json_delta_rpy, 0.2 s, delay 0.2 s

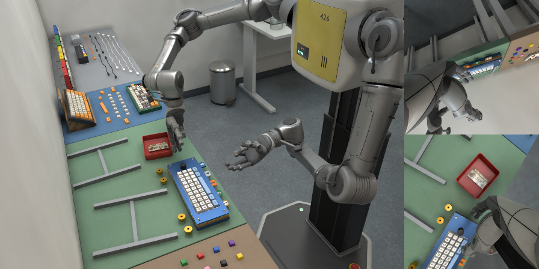R 552 -164 106, 8 73 -68, -6 -68 -73, 81, tips 11 3 134, 25 101 136, 7 98 135, -11 44 71. L 405 20 132, 88 19 43, -46 23 85, 82, tips 11 -3 134, 26 -100 136, 7 -102 135, -11 -44 72. Base. Camera 826 829 854, -29 -77 -57, -92 39 -7

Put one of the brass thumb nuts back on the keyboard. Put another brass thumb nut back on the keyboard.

{"right": {"position": {"x": 12.3, "y": -0.8, "z": 0.1}, "rotation": {"roll": -7.8, "pitch": 0.5, "yaw": 0.9}, "grip": 0.50, "thumb": {"thumb_x": 1.0, "thumb_y": 6.2, "thumb_z": 0.1}, "index": {"index_x": 0.0, "index_y": -7.5, "index_z": 0.2}, "middle": {"middle_x": 0.0, "middle_y": -7.6, "middle_z": 0.0}}, "left": {"position": {"x": 38.1, "y": 25.9, "z": -0.5}, "rotation": {"roll": -11.0, "pitch": 13.5, "yaw": 4.3}, "grip": 0.49, "thumb": {"thumb_x": 1.0, "thumb_y": -6.2, "thumb_z": 0.1}, "index": {"index_x": 0.0, "index_y": 6.7, "index_z": 0.1}, "middle": {"middle_x": 0.0, "middle_y": 7.5, "middle_z": 0.0}}}
